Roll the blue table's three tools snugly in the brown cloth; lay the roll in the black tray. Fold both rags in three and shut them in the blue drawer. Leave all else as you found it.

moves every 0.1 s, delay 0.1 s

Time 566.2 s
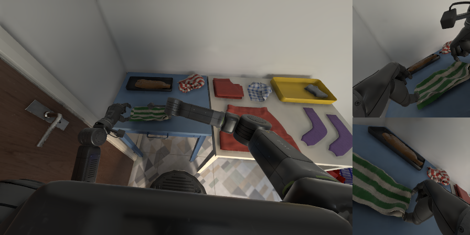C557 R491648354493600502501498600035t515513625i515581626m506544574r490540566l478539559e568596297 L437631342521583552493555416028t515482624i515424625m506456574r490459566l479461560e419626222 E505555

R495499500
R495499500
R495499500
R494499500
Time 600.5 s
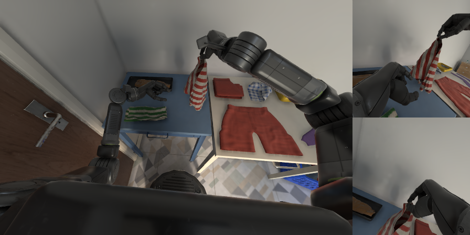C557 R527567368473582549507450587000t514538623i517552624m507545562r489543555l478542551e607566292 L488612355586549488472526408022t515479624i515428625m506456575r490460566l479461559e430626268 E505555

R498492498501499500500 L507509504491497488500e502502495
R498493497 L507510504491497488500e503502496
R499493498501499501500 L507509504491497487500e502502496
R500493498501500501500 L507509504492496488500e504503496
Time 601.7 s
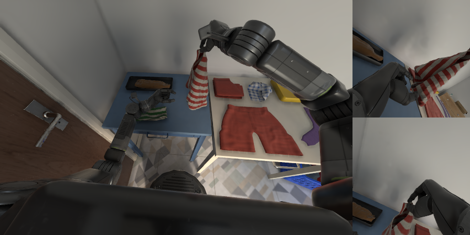C557 R526559367470580552506447585000t514538623i517552624m507545562r489543555l478542551e607562293 L497621361600498491491500400022t515479624i515428625m506456575r490460566l479461559e432627265 E505555

hold
hold
hold
hold
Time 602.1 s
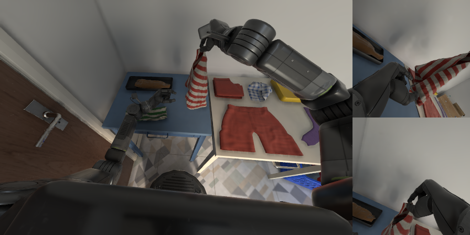C557 R526559367470580552507447585000t514538623i517552624m507545562r489543555l478542551e607562293 L497622362600496492492500400022t515479624i515428625m506456575r490460566l479461559e432628265 E505555

hold
hold
L499498499
hold
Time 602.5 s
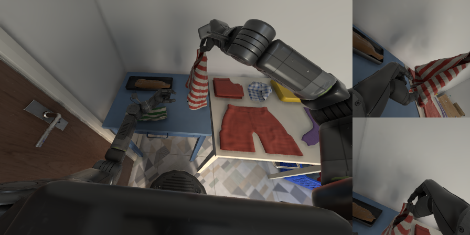C557 R526559367470580552507447585000t514538623i517552624m507545562r489543555l478542551e607562293 L497622362600496492492500400022t515479624i515428625m506456575r490460566l479461559e432628265 E505555

hold
hold
hold
hold
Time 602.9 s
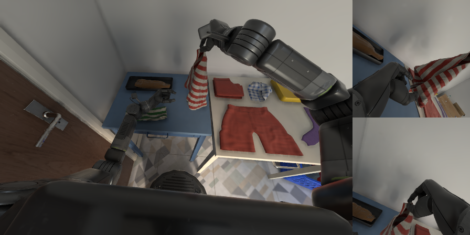C557 R526559367470580552506447585000t514538623i517552624m507545562r489543555l478542551e607562293 L497621362600496492492500400022t515479624i515428625m506456575r490460566l479461559e432628265 E505555

hold
hold
hold
hold
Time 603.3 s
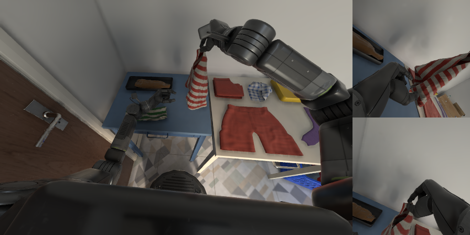C557 R526559367470580552506447585000t514538623i517552624m507545562r489543555l478542551e607562293 L497621362600496492492500400022t515479624i515428625m506456575r490460566l479461559e432628265 E505555

hold
hold
hold
hold
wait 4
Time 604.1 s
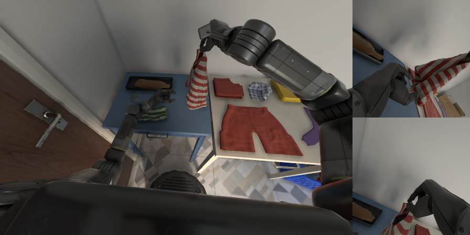C557 R526559367470580552506447585000t514538623i517552624m507545562r489543555l478542551e607562293 L497621362600496492492500400022t515479624i515428625m506456575r490460566l479461559e432628265 E505555

hold
hold
hold
hold
